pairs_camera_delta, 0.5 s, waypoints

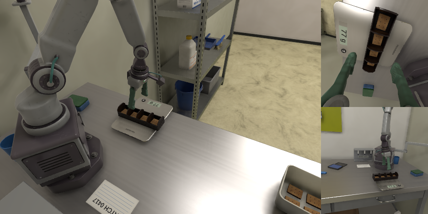R -90 -33 768, -12 71 70, -48 57 -66, 81. Camera 594, -4 -77 -64

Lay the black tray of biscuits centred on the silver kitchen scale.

position x=-1 y=-5 z=-5 rotation rx=-0.1 ry=-0.1 rz=+0.2
